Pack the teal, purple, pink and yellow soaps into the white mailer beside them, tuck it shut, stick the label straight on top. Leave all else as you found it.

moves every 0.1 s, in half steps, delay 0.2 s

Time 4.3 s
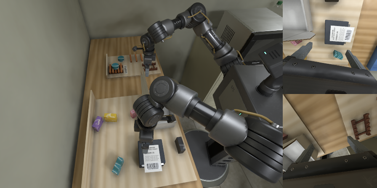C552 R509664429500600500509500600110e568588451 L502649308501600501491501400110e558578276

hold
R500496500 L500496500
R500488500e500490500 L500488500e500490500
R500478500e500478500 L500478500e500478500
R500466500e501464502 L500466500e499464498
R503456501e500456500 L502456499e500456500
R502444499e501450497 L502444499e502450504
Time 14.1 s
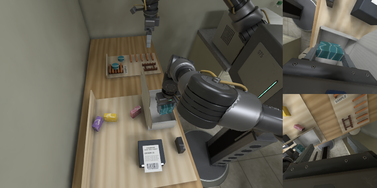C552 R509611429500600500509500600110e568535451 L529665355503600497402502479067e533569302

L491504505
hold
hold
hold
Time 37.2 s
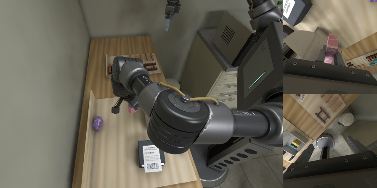C552 R541611469500600500540500592110e605535471 L492647347521596519436499576024e514567287

L511394443504574534500
L515394447502578535500
L521392453500582534500
L530394462496582531500
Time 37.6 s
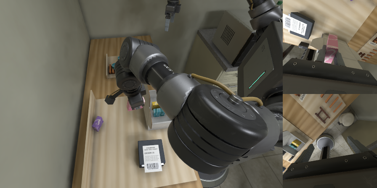C552 R542611470500600500540500592110e605535471 L493627336509598517476486596024e522551275

L540394472491584530500
L555404494490586528500e561430486
L570422517487586527500e555436501
L580452544486586525500e542446521
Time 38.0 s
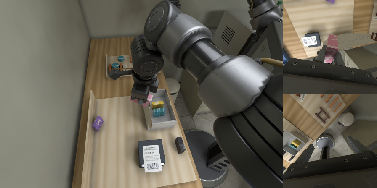C552 R541611469500600500540500592110e604535471 L498609329497599514526487596024e533538267

L579484565483586523500e525456543
L569522579481586519500e505470565
L555548584480586517500e489480583
L539570583479586516500e478494595
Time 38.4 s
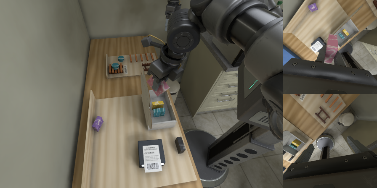C552 R542610469500600500540500592110e604535471 L514599338485598509580507560024e542527270

L529580582478586514500
L519588576475586513500
L513594572474586511500
L507598569473584509500
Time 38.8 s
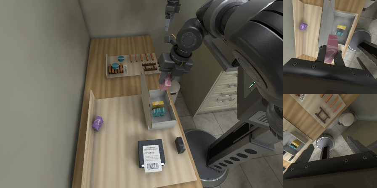C552 R542611470500600500540500592110e605535471 L521610352479598505597521512024e539525288

L503600566472584508500e476544614
L498600562472584508500e482548613
L498602560471586506500e485556609
L494600557470586502500e487564604
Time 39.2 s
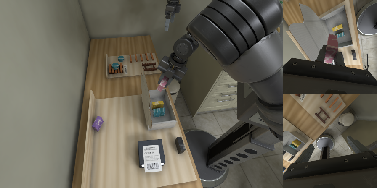C552 R542611470500600500540500592110e605535471 L523629365474597501586524454024e533532311

L493604556469586501500e492572601
L490606555470580500500
L490602550475568500500
L491582539484542499500
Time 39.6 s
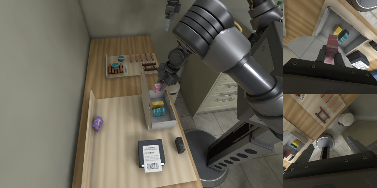C552 R542611470500600500540500592110e605535471 L522651378471596497539509408024e531543332

L493560526
L496532513
hold
hold
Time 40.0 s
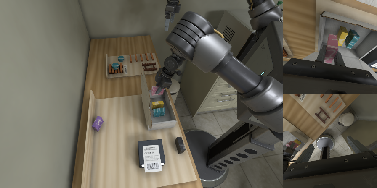C552 R541611470500600500540500592110e605535471 L520667385471596495515499401024e531556345

L501498497
hold
L500512500
L504536503500502500500e482544500
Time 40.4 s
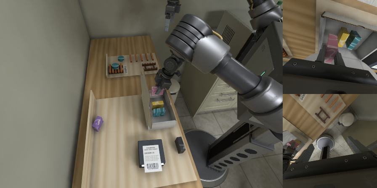C552 R542611470500600500540500592110e605535471 L520667385471596495515500401024e530558346

L504562503e471578501
L503578501e471590501
L499578498e479582504
L500564500e488564504
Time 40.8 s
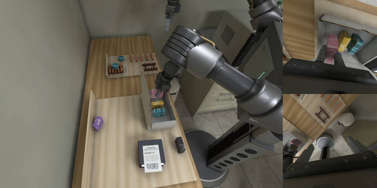C552 R542611470500600500540500592110e605535471 L521675385471596496514500401024e528565346

L500544500e491550500
L503530501e491540496
L502516499e492524493
L500508500e495514496
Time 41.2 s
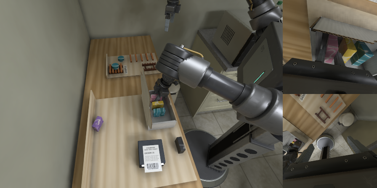C552 R541611470500600500540500592110e605535471 L521687385471596495514500401024e525579347

Le499502498
hold
hold
L502500499500500500510
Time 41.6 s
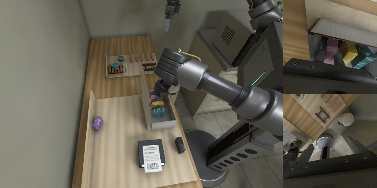C552 R541611470500600500540500592110e605535471 L521689385471596496514500401024e524583346

L500500500500500500509
hold
hold
L502496499
